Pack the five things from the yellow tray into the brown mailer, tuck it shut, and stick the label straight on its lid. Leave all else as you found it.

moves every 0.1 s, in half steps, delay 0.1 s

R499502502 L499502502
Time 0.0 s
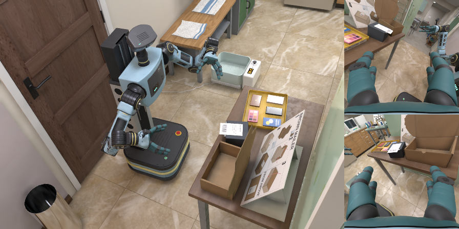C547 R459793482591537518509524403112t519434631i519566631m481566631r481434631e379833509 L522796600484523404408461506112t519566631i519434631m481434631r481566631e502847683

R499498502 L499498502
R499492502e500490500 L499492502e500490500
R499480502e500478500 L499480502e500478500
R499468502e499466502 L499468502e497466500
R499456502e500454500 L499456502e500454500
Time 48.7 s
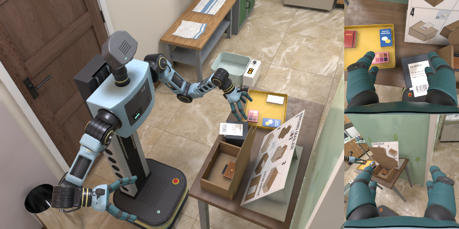C547 R439736378592537511501524403112t519434631i519566631m481566631r481434631e362776411 L560793524553582479464500407108t519562631i519438631m481438631r481562631e487801569

L571588594502484499500
L562596580502484499500
L542576553
L521544531
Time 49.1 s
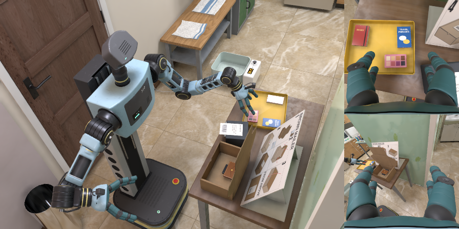C547 R439736378592537510501524403112t519434631i519566631m481566631r481434631e362776411 L572806540554582483472499404108t519562631i519438631m481438631r481562631e483802575

hold
L501506504
hold
hold
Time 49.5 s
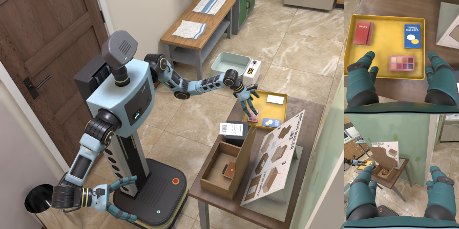C547 R439736378592537510501524403112t519434631i519566631m481566631r481434631e362776411 L575811543555582485474500403108t519562631i519438631m481438631r481562631e482802576

hold
hold
L499502498
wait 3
L506526500t500496500i500505500m500504500r500496500
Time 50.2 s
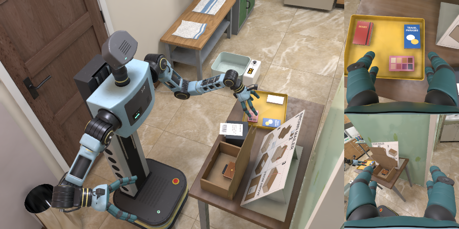C547 R439736378592537510501524403112t519434631i519566631m481566631r481434631e362776411 L575811543555582485474500403108t519562631i519438631m481438631r481562631e482802576

L514552497t500496501i500507502m500508502r500492502
L518570496t500497500i500504500m500503500r500497500
L518570496499502498500t500495501i500508502m500509502r500491502
L512562498t500500499i500499499m500499499r500501499
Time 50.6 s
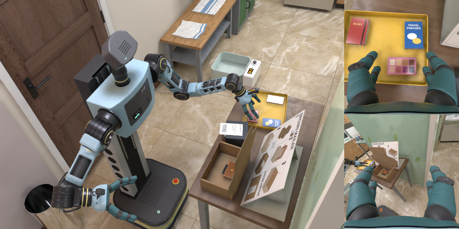C547 R439736378592537510501524403112t519434631i519566631m481566631r481434631e362776411 L578819543555582485474500403098t519558632i519443632m481443632r481557632e481803575

L504552501t500495501i500507501m500508501r500491501
L500534500t500502499i500497499m500496499r500504499
Li500497499
hold
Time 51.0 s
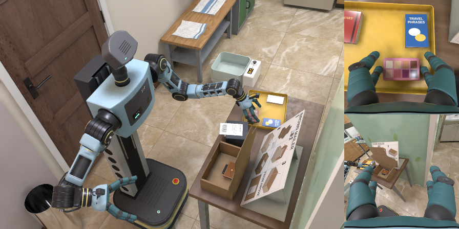C547 R439736378592537510501524403112t519434631i519566631m481566631r481434631e362776411 L579827542555582485473500404096t519556631i519445632m481445632r481555632e479804575

hold
hold
Lt500494500i500505500m500505500r500495500
Lt500488500i500511500m500511500r500489500
Lt500494500i500504500m500504500r500496500
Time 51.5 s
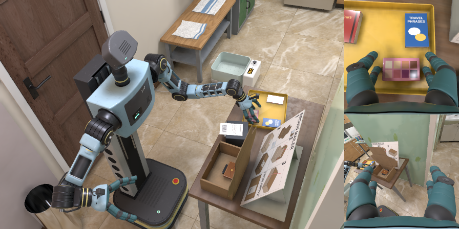C547 R439736378592537510501524403112t519434631i519566631m481566631r481434631e362776411 L579827542555582485473500404093t519554631i519445632m481445631r481555631e479804575

Lt500495501i500508501m500508501r500492501
L501504502t500490501i500517501m500518501r500483501
Lt500483500i500527499m500528499r500472499
Lt500485499i500523498m500528498r500472498
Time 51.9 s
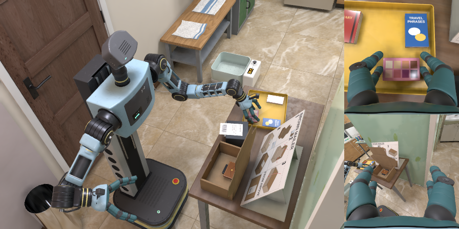C547 R439736378592537510501524403112t519434631i519566631m481566631r481434631e362776411 L579827542555582485473500404069t519543632i519458633m481450632r481550632e479804575

Lt500506499i500491498m500504499r500497499
Lm500504499r500496499
Li500483500m500505499r500495499
Lm500506500r500493500
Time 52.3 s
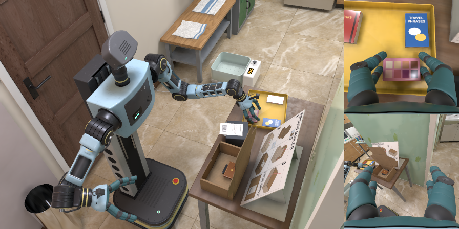C547 R439736378592537510501524403112t519434631i519566631m481566631r481434631e362776411 L579827542555582485473500404068t519544631i519459631m481450631r481550631e479804575

L498502501m500507500
Lt500501500m500508501r500492501
Lm500509501r500491501
Lm500510501r500490501
Lr500489501
Lm500511501
L501500502m500512501r500488501e505498507
L499494503m500513501r500487501
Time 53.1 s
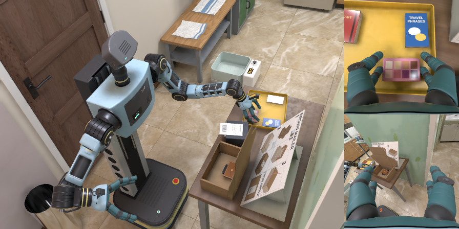C547 R439736378592537510501524403112t519434631i519566631m481566631r481434631e362776411 L579827542555582485473500404075t519546631i519455631m481450630r481550631e479804575

L496474501m500514501
L492452501r500486501
L480430496m500515501
L467418490m500515501r500485500
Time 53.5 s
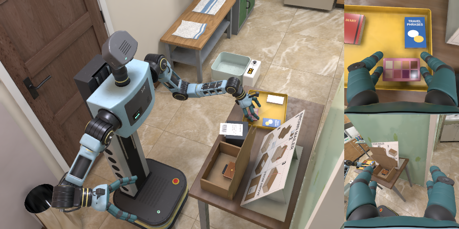C547 R439736378592537510501524403112t519434631i519566631m481566631r481434631e362776411 L578822542555582485473500404075t519546631i519455631m481450631r481550631e480803576

L454412476500502500500m500516501r500484500
L443410463m500517501r500483500
L435414442501504502500r500483500e514496480
L431424424501504502500m500518500r500482500e517496471
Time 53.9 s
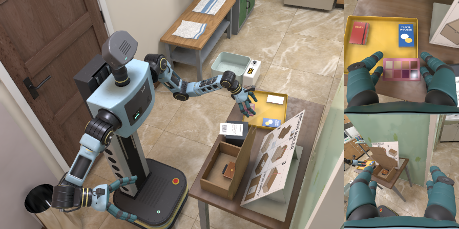C547 R439736378592537510501524403112t519434631i519566631m481566631r481434631e362776411 L570808538556582484472500404075t519546631i519454631m481450631r481549631e481803575

L432438407501506502500m500519500e520496459
L434452396r500481500e518496447
L437464386498506501500m500520500r500480500e517496439
L441474379498508501500m500521500
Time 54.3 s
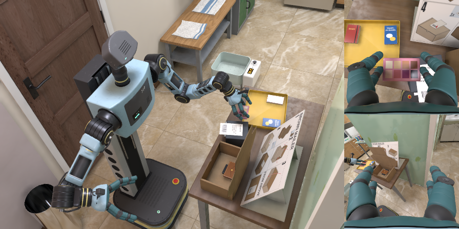C547 R439736378592537510501524403112t519434631i519566631m481566631r481434631e362776411 L559798523555582484470501405076t519546631i519454631m481451631r481549631e483803569

L443482374498508501500r500479500
L447490372498508501500m500522499r500478500
L451496371498510501500m500523499
L453502370500510500500r500477499e503486429
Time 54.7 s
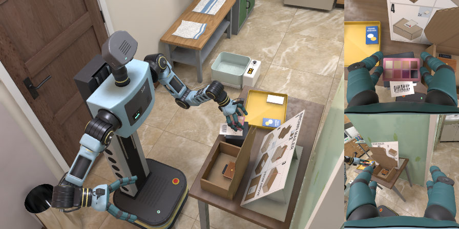C547 R439736378592537510501524403112t519434631i519566631m481566631r481434631e362776411 L550795499554582481466500406076t519546631i519454631m481451631r481549631e485801554

L455506370500512500500m500524499e501484430
L459512370498512501500r500476499e497482431
L461518370498512501500m500525499r500475499e494480432
L466524370498512501500m500525498
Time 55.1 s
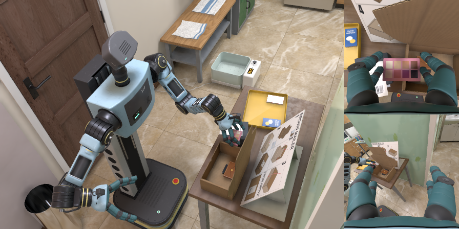C547 R439736378592537510501524403112t519434631i519566631m481566631r481434631e362776411 L544796480553582478461501408076t519546631i519454631m481451631r481549631e486799545

L470532371497514499500m500526498r500474499
L477536379497514499500r500473499
L483528415m500527498
L491516455r500472498
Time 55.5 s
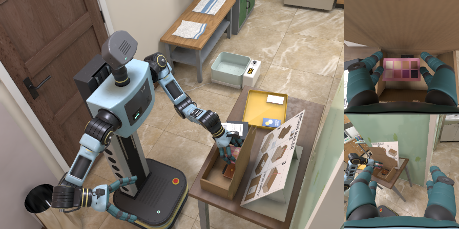C547 R439736378592537510501524403112t519434631i519566631m481566631r481434631e362776411 L539801459551582475455501411076t519546631i519454631m481451631r481549631e484795534

Lr500471498
Lm500528498
Lm500529497r500470498
hold
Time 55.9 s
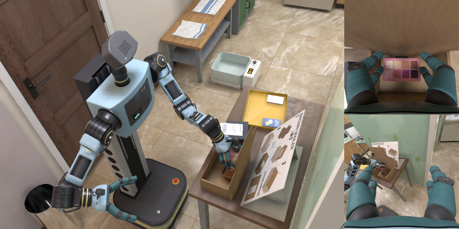C547 R439736378592537510501524403112t519434631i519566631m481566631r481434631e362776411 L538802455551582474453500412076t519546631i519454631m481451631r481549631e483794531

Lr500469497
Lm500530497r500468497
hold
Lm500531497r500467497
L499500504
Lm500532497r500466497
Lm500532496r500465496
Lm500533496
Lr500464496
L499520503m500534496
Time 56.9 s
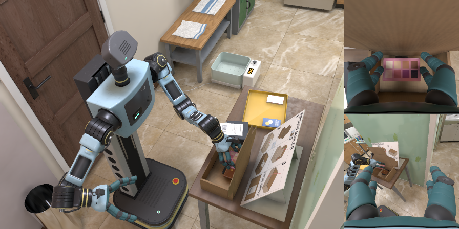C547 R439736378592537510501524403112t519434631i519566631m481566631r481434631e362776411 L538802455551582473453500412076t519546631i519454631m481451631r481549631e483794531

L499554503r500463495
L499582503
L499592503m500535495r500462495e486522526
L498584501
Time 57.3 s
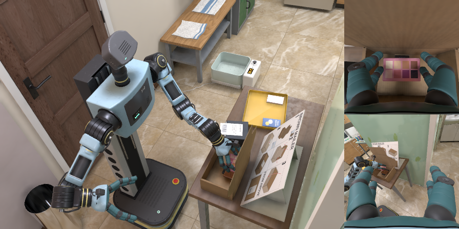C547 R439736378592537510501524403112t519434631i519566631m481566631r481434631e362776411 L538810455551582474453500411076t519546631i519454631m481451631r481549631e482796533

L498570501m500536495r500461495
L499552503r500461494
Lm500537495r500460494
hold
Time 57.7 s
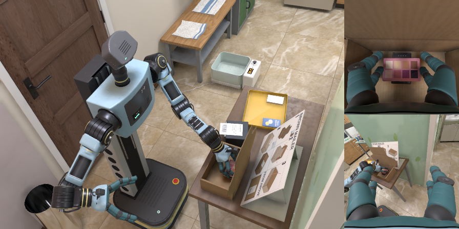C547 R439736378592537510501524403112t519434631i519566631m481566631r481434631e362776411 L538821455551582474453500412076t519546631i519454631m481451631r481549631e480798536

Lm500538495r500459494
L499502503m500538494
Lm500539494
Lt500509500i500494500m500511501r500485501
Lt500508500m500496500r500503500
Lt500507500m500496500
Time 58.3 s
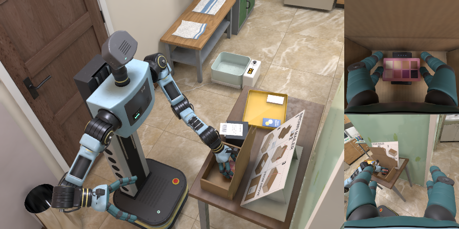C547 R439736378592537510501524403112t519434631i519566631m481566631r481434631e362776411 L538822455551582473453500412083t519551631i519452631m481450631r481549631e480799537

Lt500506500i500496500m500496500r500503500
Lt500506500i500496500m500497500r500503500
Lt500505500i500496500m500497500
Li500496500r500502500
